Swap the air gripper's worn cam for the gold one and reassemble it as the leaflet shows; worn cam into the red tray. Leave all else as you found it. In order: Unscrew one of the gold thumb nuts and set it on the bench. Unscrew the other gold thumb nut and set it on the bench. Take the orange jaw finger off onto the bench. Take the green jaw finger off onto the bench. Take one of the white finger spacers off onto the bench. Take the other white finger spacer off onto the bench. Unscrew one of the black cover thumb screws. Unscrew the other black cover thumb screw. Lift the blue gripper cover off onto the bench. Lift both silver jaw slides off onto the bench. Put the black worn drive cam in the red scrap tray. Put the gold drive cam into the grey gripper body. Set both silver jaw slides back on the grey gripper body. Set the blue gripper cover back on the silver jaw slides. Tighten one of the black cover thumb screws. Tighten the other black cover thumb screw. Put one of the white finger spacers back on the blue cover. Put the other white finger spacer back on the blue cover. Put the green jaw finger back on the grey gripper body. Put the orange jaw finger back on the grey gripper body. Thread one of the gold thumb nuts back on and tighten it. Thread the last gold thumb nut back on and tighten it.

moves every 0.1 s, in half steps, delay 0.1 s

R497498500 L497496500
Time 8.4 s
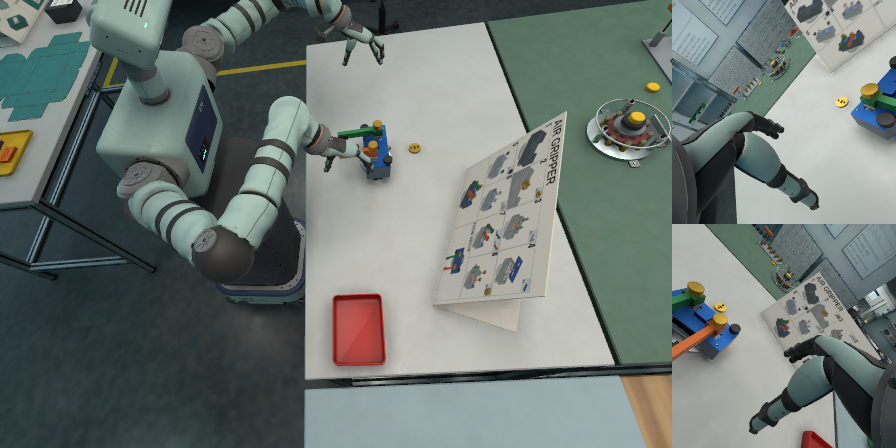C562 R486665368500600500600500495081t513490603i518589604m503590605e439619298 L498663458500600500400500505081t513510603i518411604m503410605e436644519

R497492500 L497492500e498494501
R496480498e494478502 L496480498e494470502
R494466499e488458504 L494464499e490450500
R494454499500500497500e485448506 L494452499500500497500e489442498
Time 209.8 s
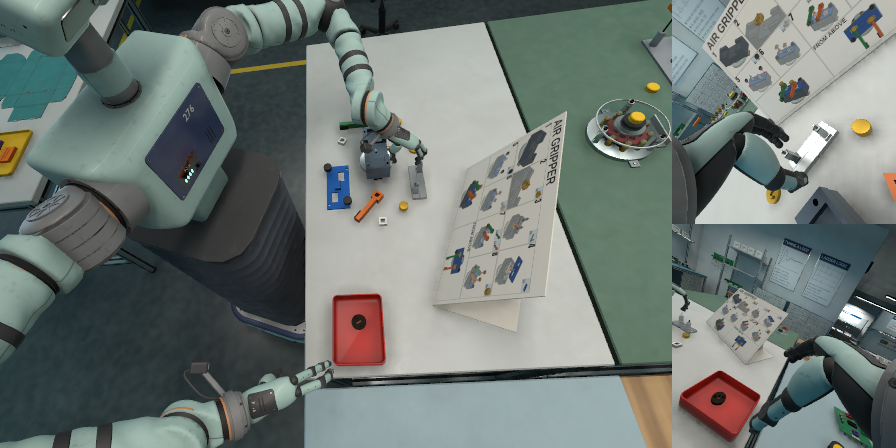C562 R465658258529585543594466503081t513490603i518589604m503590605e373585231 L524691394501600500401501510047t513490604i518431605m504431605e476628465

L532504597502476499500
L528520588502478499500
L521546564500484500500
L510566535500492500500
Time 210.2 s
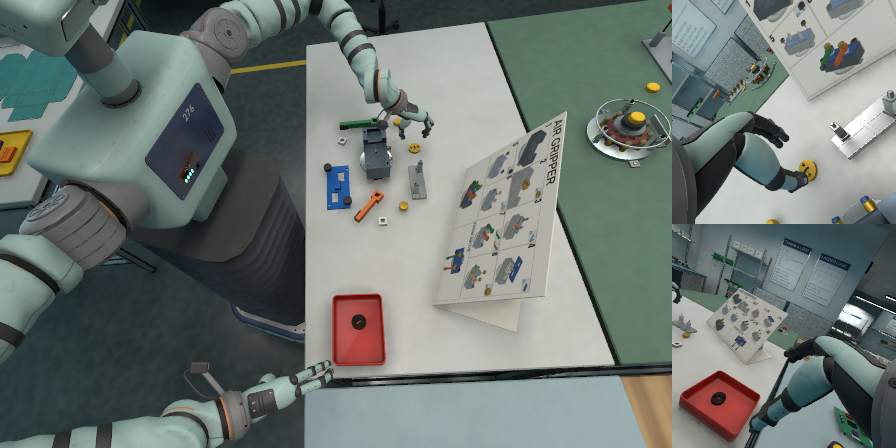C562 R465658258529585543594466503081t513490603i518589604m503590605e373585231 L532692415501600500400501492047t513490604i518431605m504431605e470622473

L503562515502496499500
L500544503e502526489
L497522500e503512493
Le500504497
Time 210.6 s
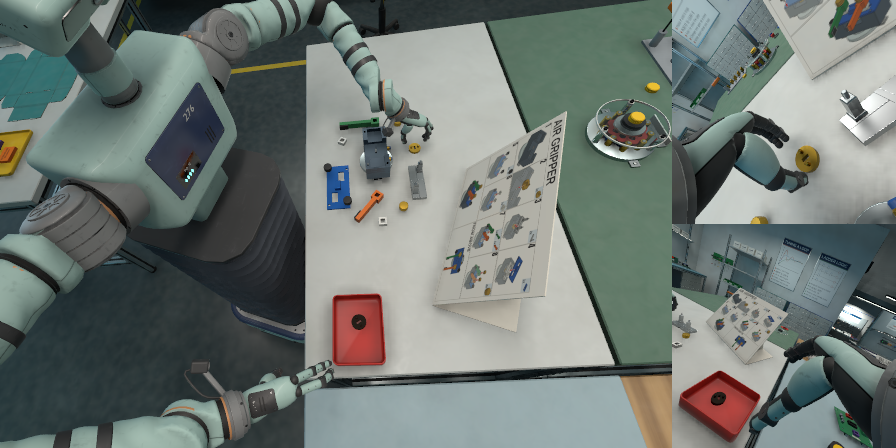C562 R465658258529585543594466503081t513490603i518589604m503590605e373585231 L533706420501600500401501487047t513490604i518431605m504431605e469629471

hold
hold
hold
hold
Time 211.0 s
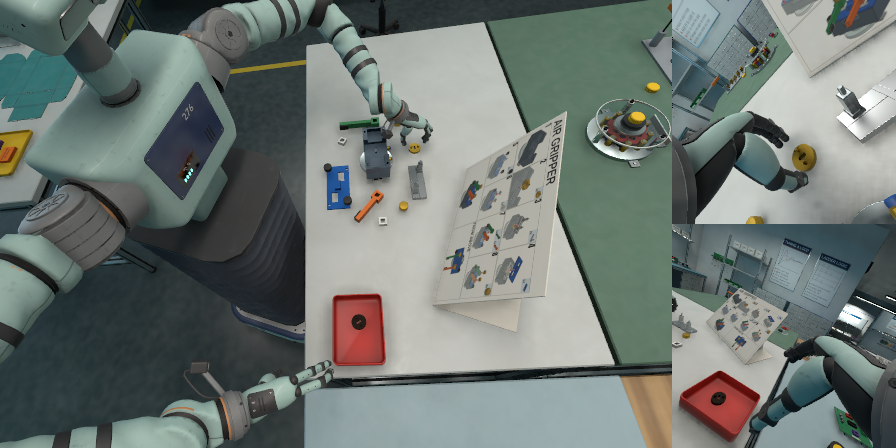C562 R465658258529585543594466503081t513490603i518589604m503590605e373585231 L533706420501600501401501487047t513490604i518431605m504431605e469630471

L499498498
hold
hold
hold
L500490497499502498500
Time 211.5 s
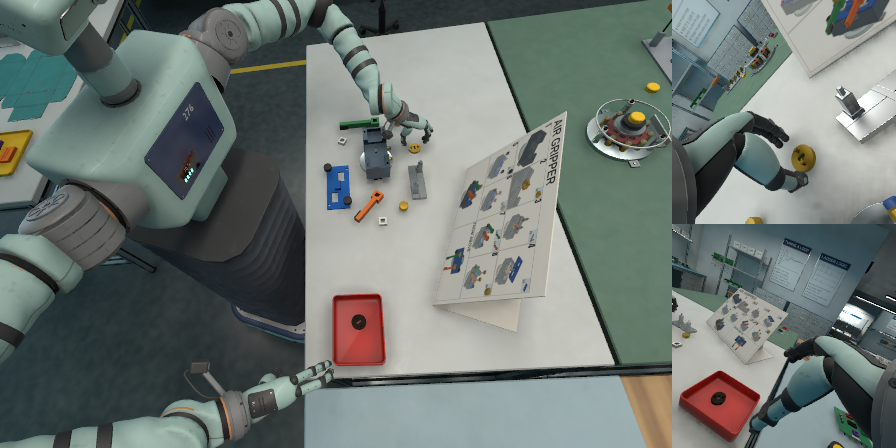C562 R465658258529585543594466503081t513490603i518589604m503590605e373585231 L533706420501600501401501487047t513490604i518431605m504431605e469630471

L503484493
L501494494500502500500
L500508497
hold
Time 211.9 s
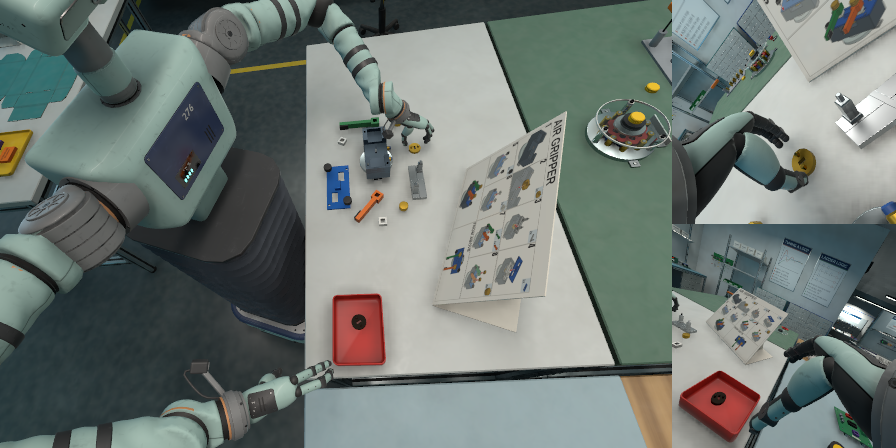C562 R465658258529585543594466503081t513490603i518589604m503590605e373585231 L534706419502600500401502489047t513490604i518431605m504431605e470629471

hold
hold
hold
L496510501500502500500
L496522501
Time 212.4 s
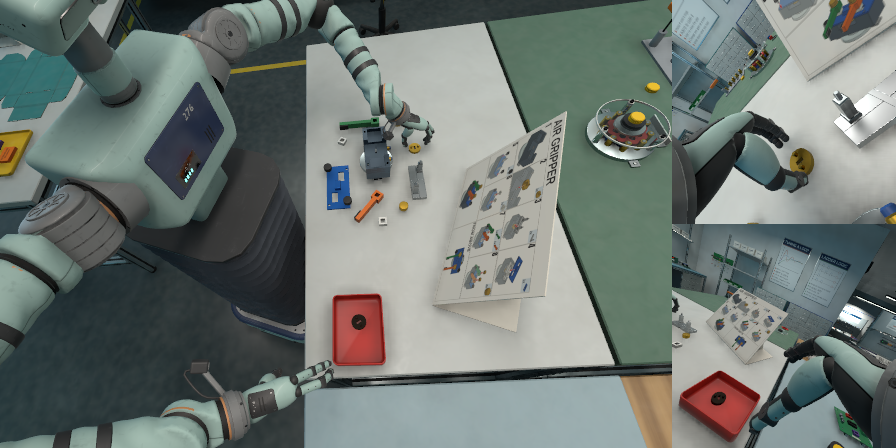C562 R465658258529585543594466503081t513490603i518589604m503590605e373585231 L534707419502600500401502489047t513490604i518431605m504431605e470630470

L498522501
L498520501
hold
hold
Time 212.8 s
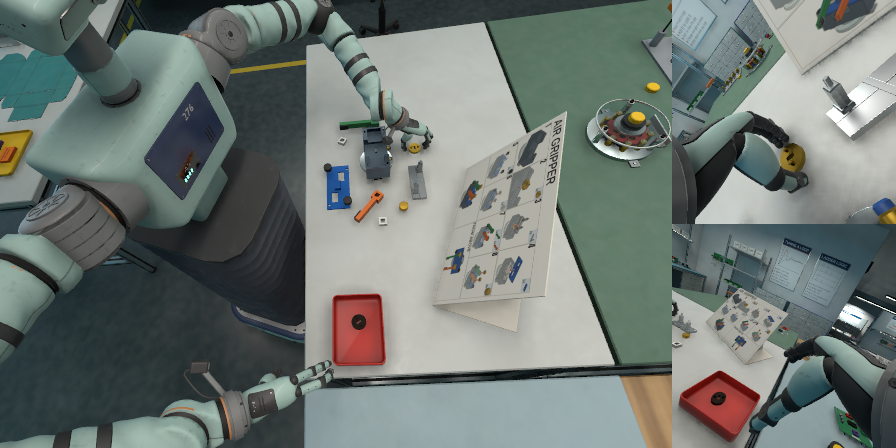C562 R465658258529585543594466503081t513490603i518589604m503590605e373585231 L534711419501600500401501490047t512490604i518431605m504431605e470634469

L498502501
hold
Lt500497500i500503500m500503500
Lt500495500i500505500m500505500
Li500505500
Li500505500m500505500
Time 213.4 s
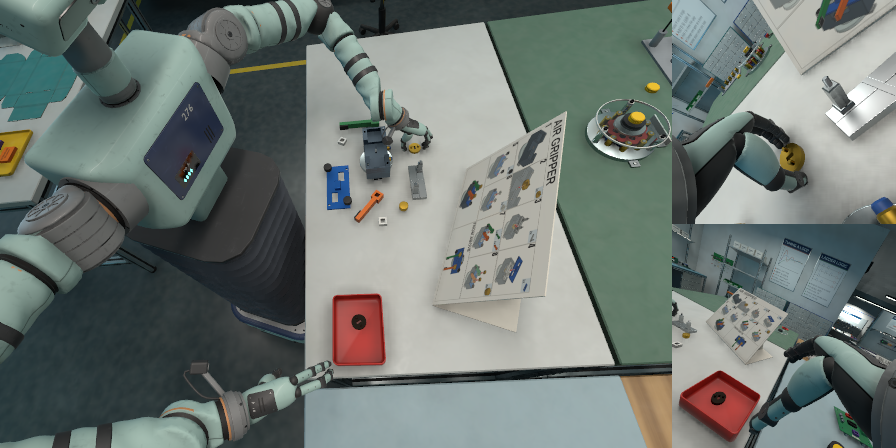C562 R465658258529585543594466503081t513490603i518589604m503590605e374585231 L534711418501600500401501490044t512490604i518433605m504433605e470634469

Lt501495500i500505500m500505500
Li500505500m500505500
Lt501500500i500505500m500505500
Li500505500m500505500
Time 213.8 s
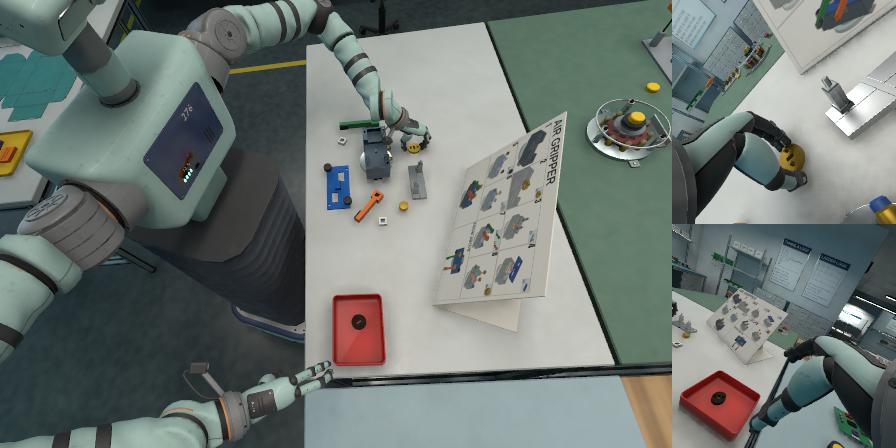C562 R465658258529585543594466503081t513490603i518589604m503590605e374585231 L534711418501600500401501490037t512489604i518439605m504439605e470634469

Li500505500m500505500
Li500505500m500505500
Li500506500m500505500
Li500506500m500499500
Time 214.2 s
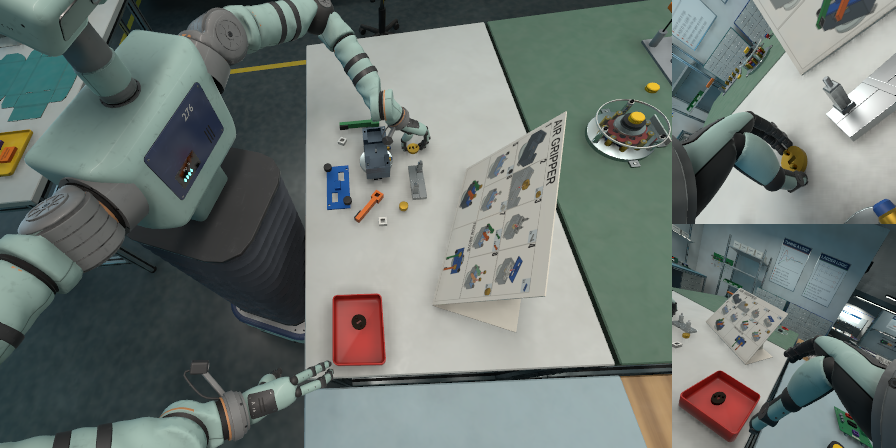C562 R465658258529585543594466503081t513490603i518589604m503590605e374585231 L534711418502600500401502490034t512490604i518443606m504445606e470634469

Li500507499
Lt500496500i500503499m500502499
Lt500491499i500505498m500504499
Lt501487499i499508498m500505499
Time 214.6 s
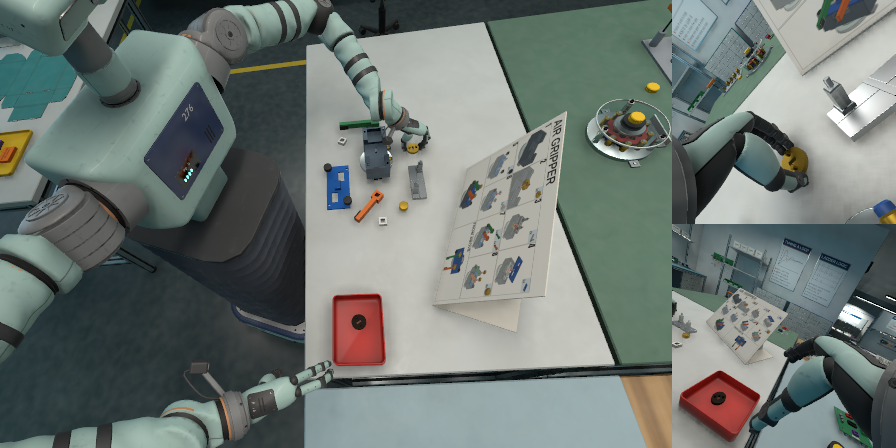C562 R465658258529585543594466503081t513490603i518589604m503590605e374585231 L534711419502600500401502490033t513491604i518446606m504445605e470634469

Lt501486499i499509498m500504499
Lm500505499
L497500502i500509497
L497498502
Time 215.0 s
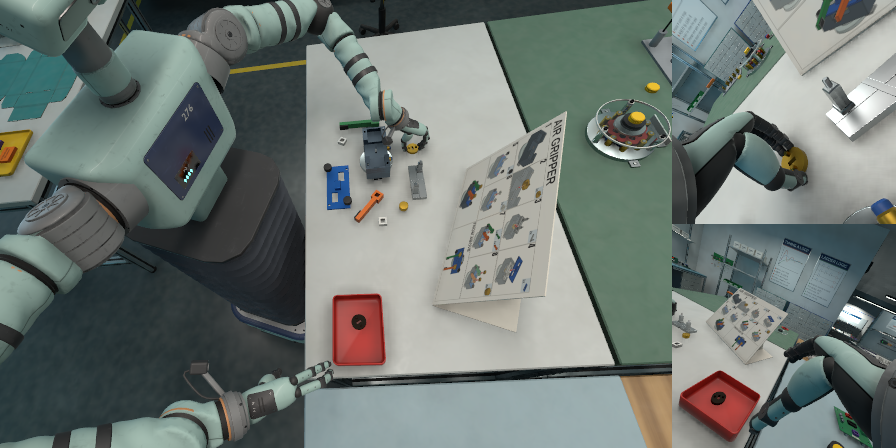C562 R465658258529585543594466503081t513490603i518589604m503590605e374585231 L534711418502600500401502490030t513489605i518447606m504446606e470634469

hold
L498494501
L498488501t501488498i499507498m500504498
L498484501t500490499i499505499
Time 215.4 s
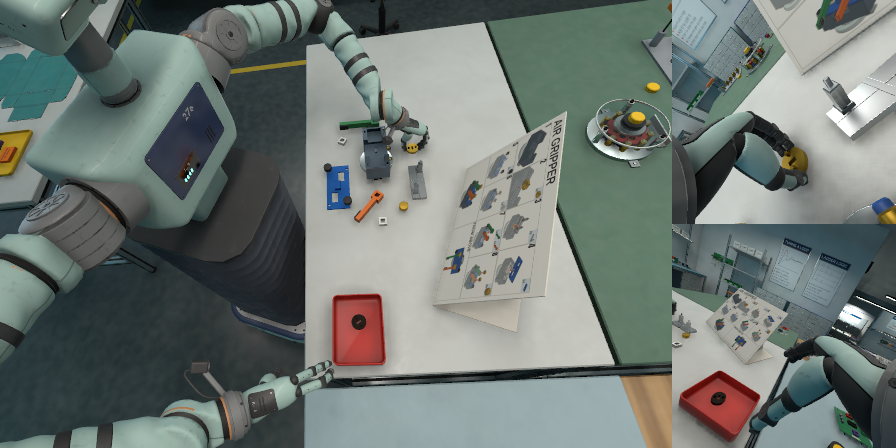C562 R465658258529585543594466503081t513490603i518589604m503590605e373585231 L534711419501600500401501490030t513489605i518447606m504447606e470633469

L498482501m500503499
L498486501
Lt501488499i500507498m500504499
Li500508497m500505498
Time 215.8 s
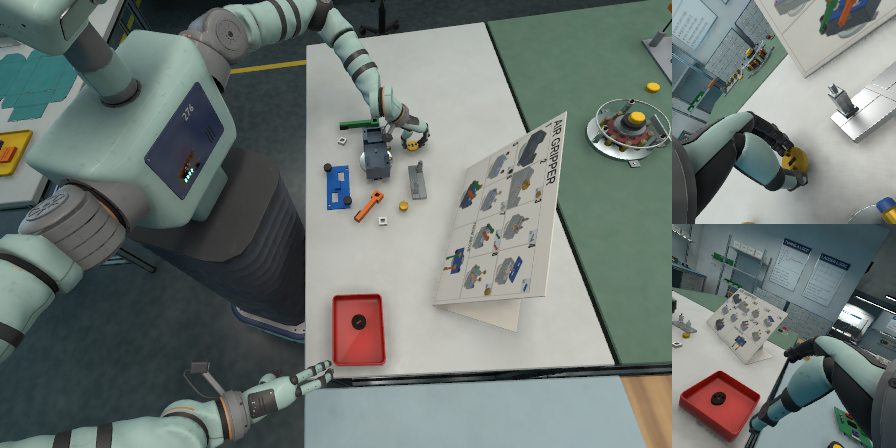C562 R465658258529585543594466503081t513490603i518589604m503590605e373585231 L534708419502600500401502490030t512489605i518446606m503446606e469632470

Lt501486498i499509497
L497494500
L498476497
L495456489500502500500
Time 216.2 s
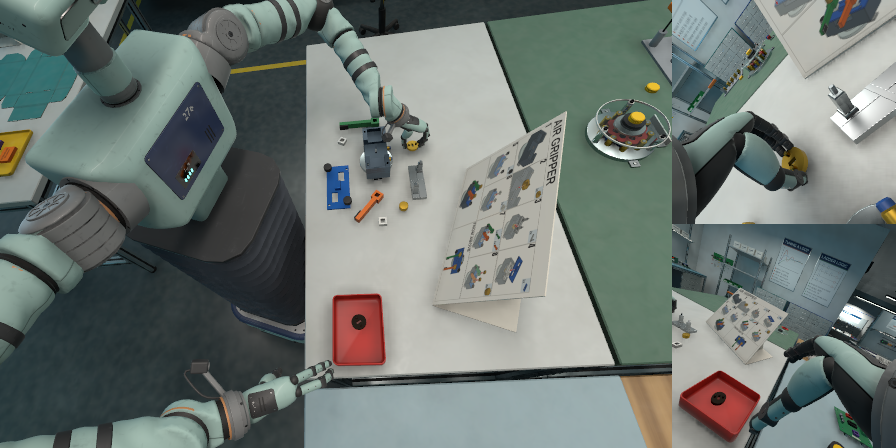C562 R465658258529585543594466503081t513490603i518589604m503590605e373585231 L534708418501600500401501490030t513489605i517447606m503447605e469632470

L487446468500508500500
L476444441500514500500e515480494
L469450422500518500500e523490484
L464460411500520500500e526506474
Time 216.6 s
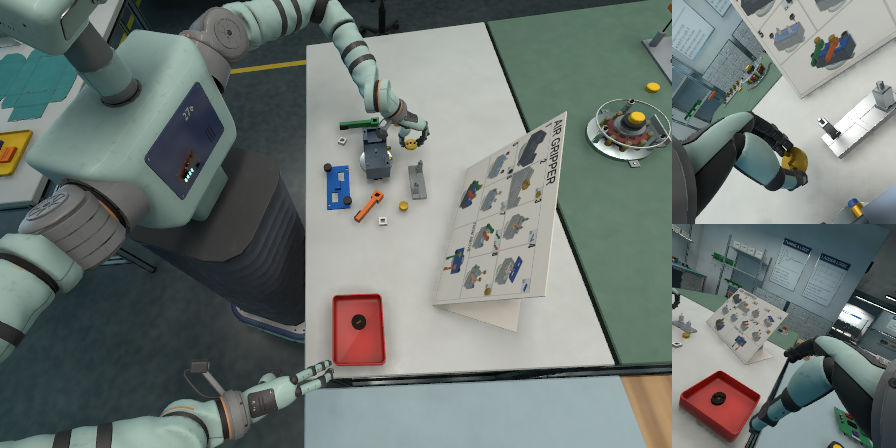C562 R465658258529585543594466503081t513490603i518589604m503590605e373585231 L530696409502600500400502497030t513489604i517447606m503447605e471627470

L463462406502522499500
L463464406502524499500
L462464405500522500500
L461464407500522500500
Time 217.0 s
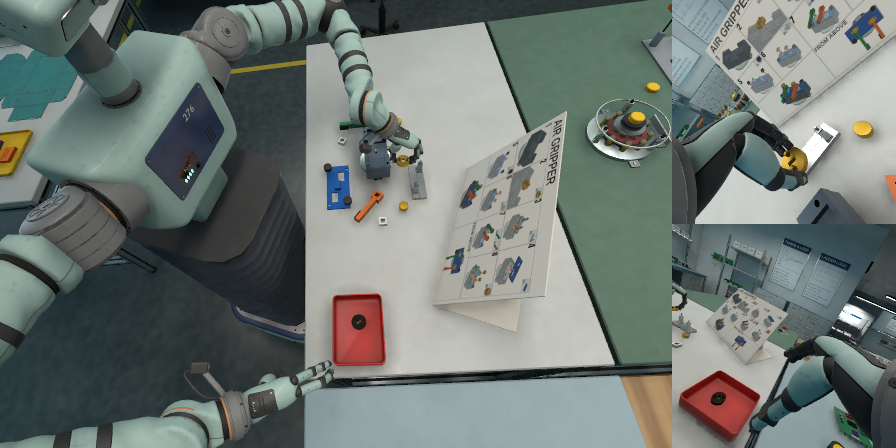C562 R465658258529585543594466503081t513490603i518589604m503590605e373585231 L522689388503600501401503515030t513489604i517447606m503447605e477630463

L464464411500522500500
L465468417500520500500e534508444
L473482438499514498500e523506457
L485496464499508498500
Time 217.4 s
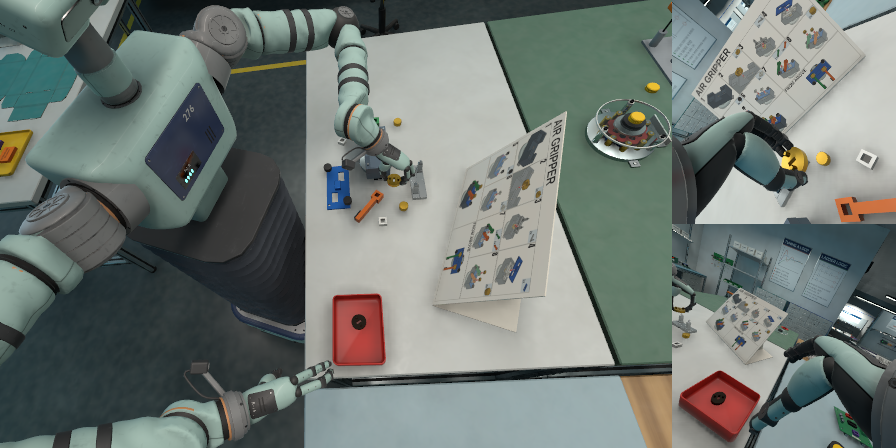C562 R465658258529585543594466503081t513490603i518589604m503590605e373585231 L514682368503600501405503530030t513489604i517447606m503447605e485633451

L492500486498504501500
L497500500498502501500
L500498503
hold
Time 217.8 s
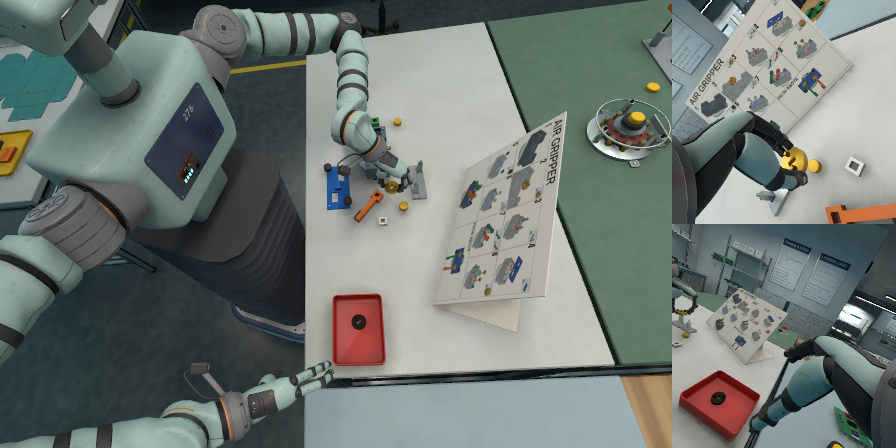C562 R465658258529585543594466503081t513490603i518589604m503590605e373585231 L513683365503600501405503532030t513489604i517447606m503447605e486634447

hold
Lt500487498i500508498
hold
L498498504
hold
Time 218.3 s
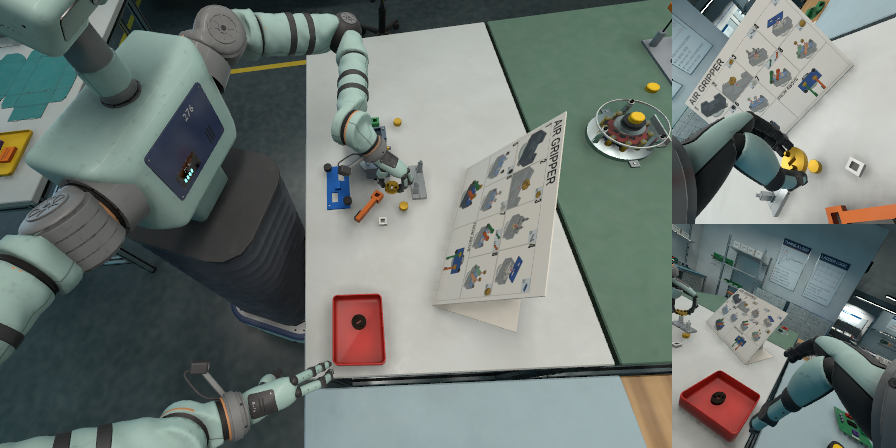C562 R465658258529585543594466503081t513490603i518589604m503590605e373585231 L513683365503600500405503532030t512489604i518447606m503447605e486634447

hold
hold
B500500504
B500501516
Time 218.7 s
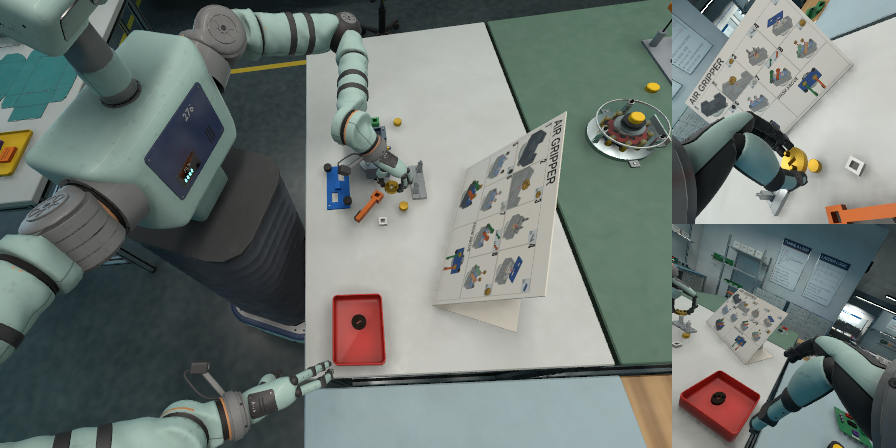C562 R465658258529585543594466503081t513490603i518589604m503590605e373585231 L513683365503600500405503532030t512489604i518447606m503447605e486634448

B500502532
B501503547
B501504558
B500504564
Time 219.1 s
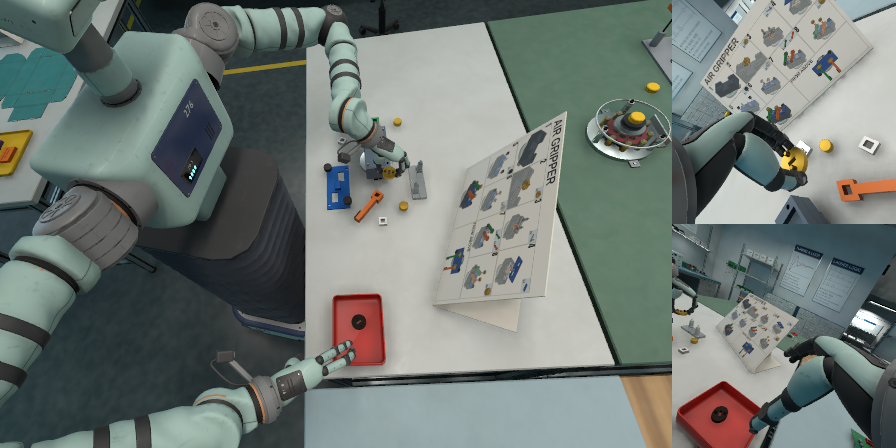C562 R476658267524585547593466514081t513490603i518589604m503590605e386585230 L512683379503600501402503521030t512489604i518447606m503447605e478634456

B500504564
B501504559
B501503550
B500502536
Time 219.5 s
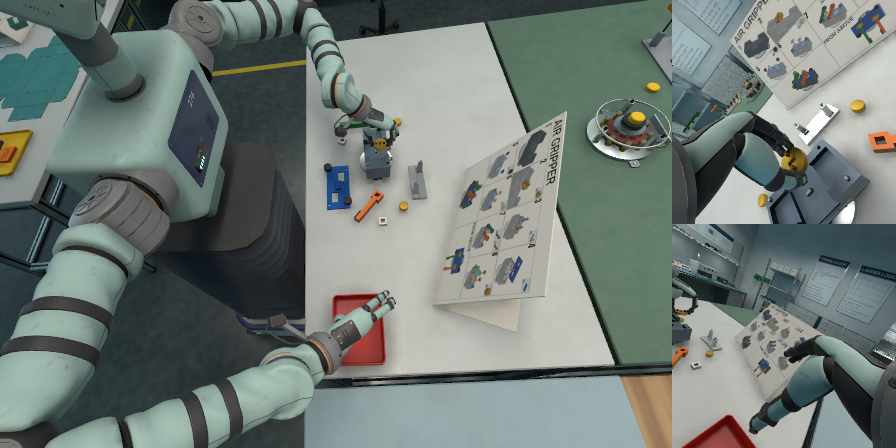C562 R494658286515585550589466531081t513490603i518589604m503590605e412585232 L508683403503600501400503502030t512489604i518447606m503447605e459634472

B500501520
hold
hold
hold
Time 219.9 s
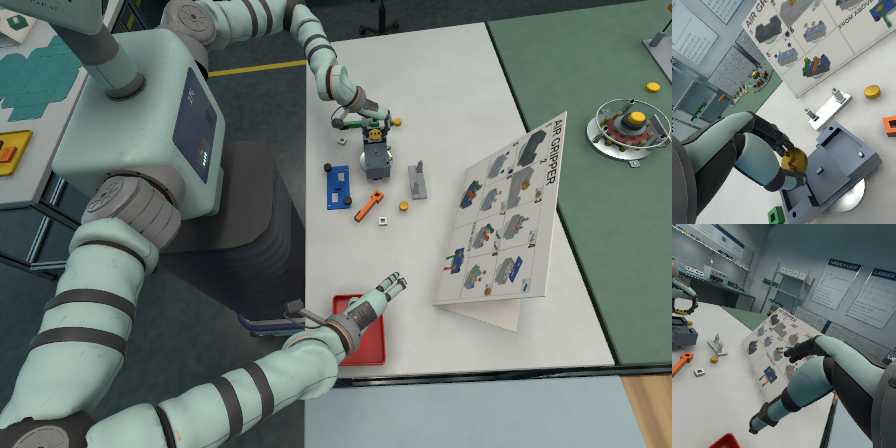C562 R498658292512585551587466536081t513490603i518589604m503590605e422585234 L505683409503600501400503497030t512489604i518447606m503447605e451634477

L498496501
hold
hold
L498514501
L498530501
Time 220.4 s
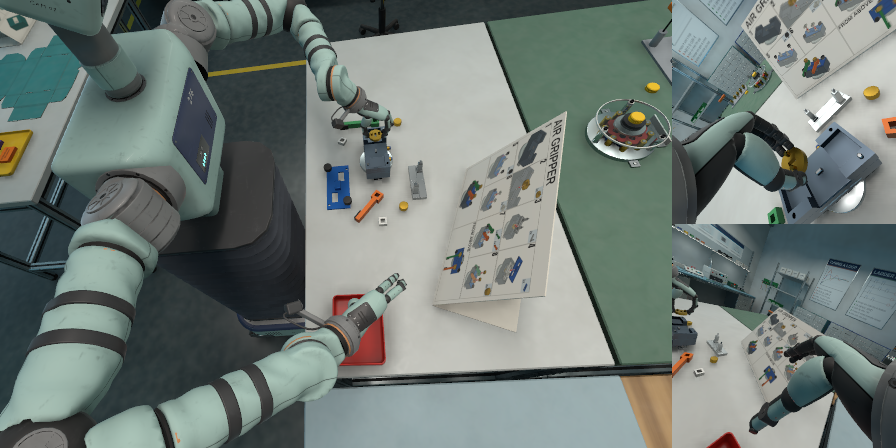C562 R498658291512585551587466536081t513490603i518589604m503590605e421585234 L505683409503600502400503497030t512489604i518447606m503447605e451634477

L498538501
L497542502
L497538502
L498530501t501488499i500506498
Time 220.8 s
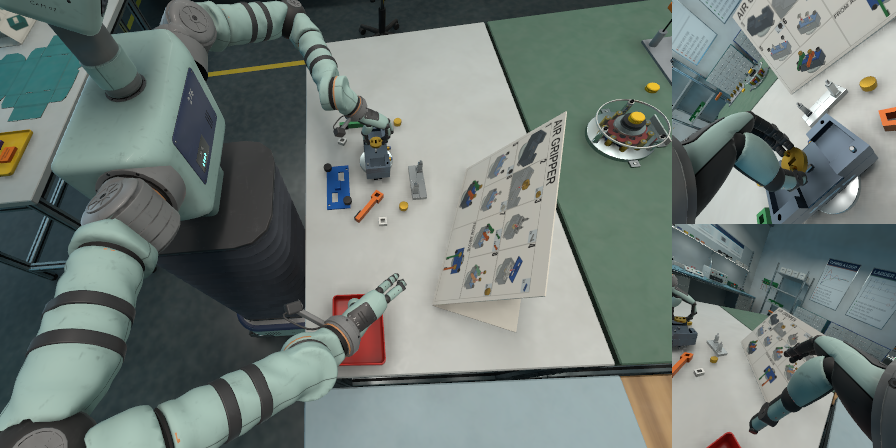C562 R498658291512585551587466536081t513490603i518589604m503590605e421585234 L506691409503600502400503497030t512489604i518447606m503447606e450639475

L498516501t501490499i500505498
hold
hold
hold
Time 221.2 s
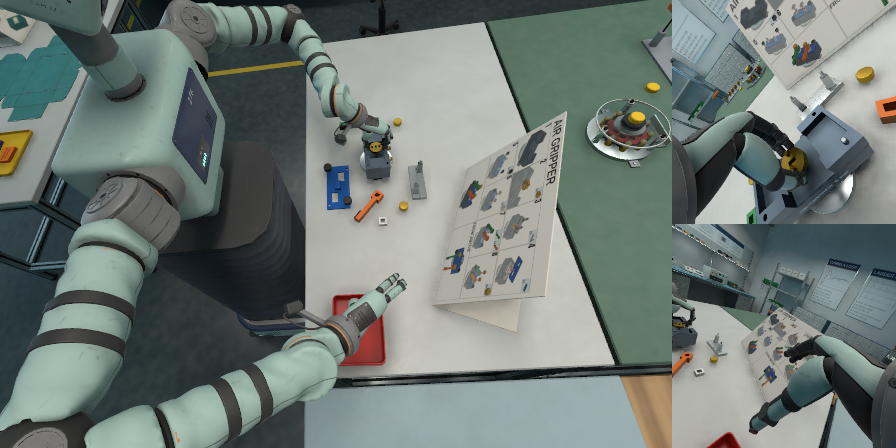C562 R498658291512585551587466536081t513490603i518589604m503590605e421585234 L506696409503600502400503497030t512489604i518447605m503447605e449641475

L497500500501500502500
L499504498
L500506500
L498504501
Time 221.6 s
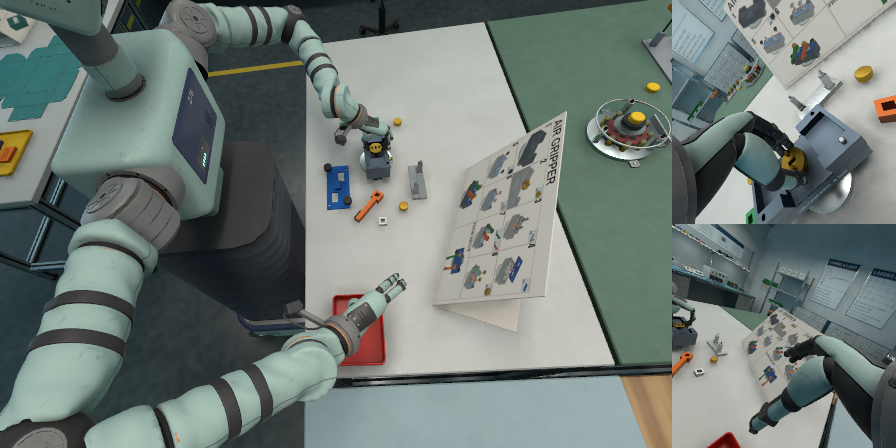C562 R498658291512585551587466536081t513490603i518589604m503590605e421585234 L506697409502600502400502497030t512489604i518447605m503447605e449642474

hold
hold
L498498501
hold
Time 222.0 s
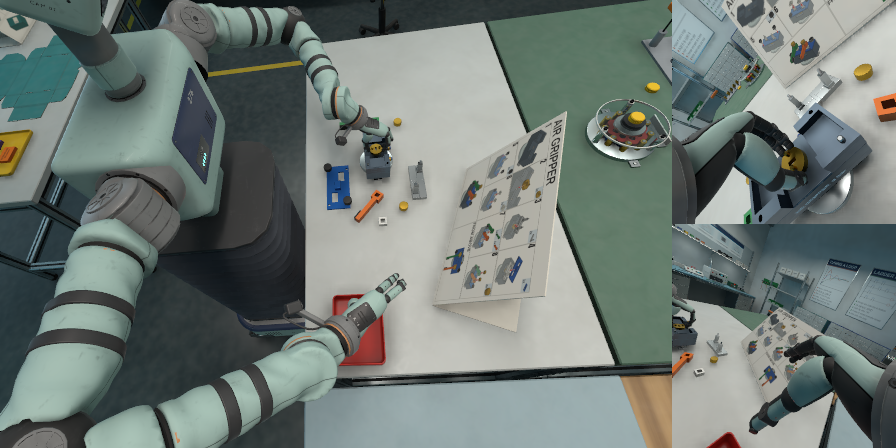C562 R498658291512585551587466536081t513490603i518589604m503590605e421585234 L506698409502600502400502497030t513490604i518447605m503447605e449642474

hold
L498492501
L498488501
hold
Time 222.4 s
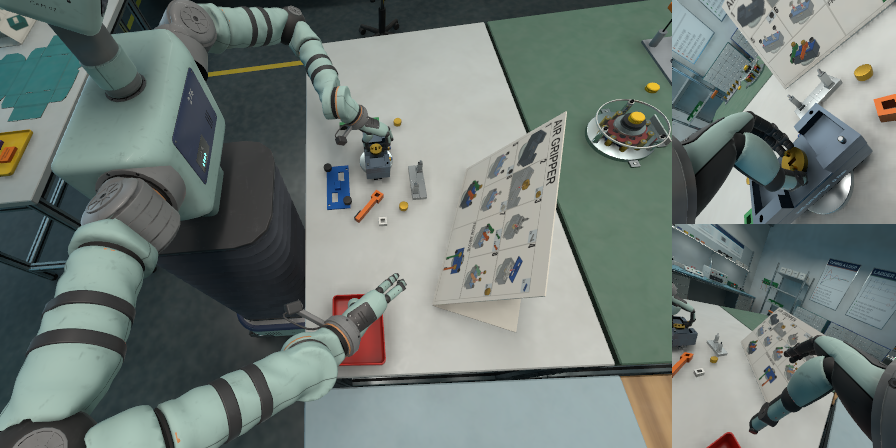C562 R498658291512585551587466536081t513490603i518589604m503590605e421585234 L506697409502600502400502497030t513490604i518447605m503447605e449642474

hold
L497496502
hold
L498498501
L498502501
L498506501
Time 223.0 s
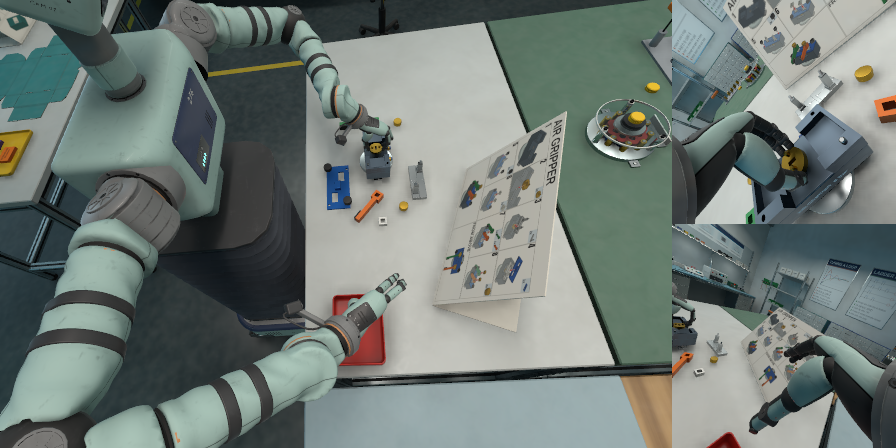C562 R498658291512585551587466536081t513490603i518589604m503590605e421585234 L506697409502600502400502497030t513490604i518447605m503447605e449642474

L498504501
hold
hold
L498502501
L498506501
